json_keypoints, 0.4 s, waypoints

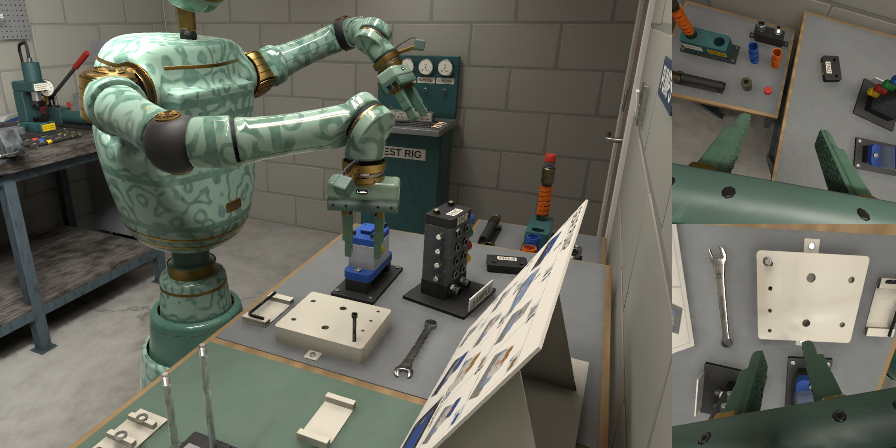R 592 -243 151, 0 0 -100, -96 -27 0, 37. L 518 259 296, 58 -1 -82, 0 -100 1, 67. Base. Camera 908 -1000 506, -41 84 -35, 90 43 0
{"right": {"points": [591.9, -243.7, 270.7, 619.3, -235.4, 150.8, 564.7, -250.8, 150.7]}, "left": {"points": [448.8, 260.0, 393.9, 517.7, 215.7, 296.1, 517.9, 302.4, 295.4]}, "base": [0.0, 0.0, 0.000]}

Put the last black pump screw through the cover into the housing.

{"right": {"points": [614.8, -328.4, 235.8, 642.5, -320.6, 115.9, 587.8, -335.9, 115.7]}, "left": {"points": [449.0, 260.0, 393.9, 517.9, 215.7, 296.0, 518.1, 302.4, 295.4]}, "base": [-0.1, 0.0, 0.001]}
